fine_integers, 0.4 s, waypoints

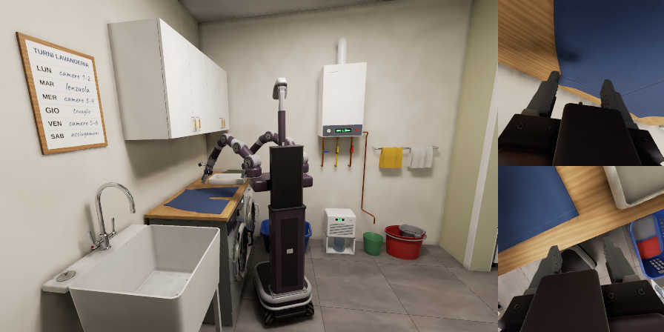R 458 191 990, 12 27 -96, 83 -55 -5, 64. L 473 567 975, 9 45 -89, -99 -1 -10, 64. Base. Camera -1530 522 1484, 96 -18 -19, -19 -98 -3
45823,19078,99005,-25959,-13745,-3476,6400,47315,56698,97546,-19535,18965,3598,6400,0,0,0

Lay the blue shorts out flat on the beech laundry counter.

46956,24613,95787,-24293,-15303,-3839,6000,49227,64473,95067,-16486,20765,4879,6000,-2,2,-2
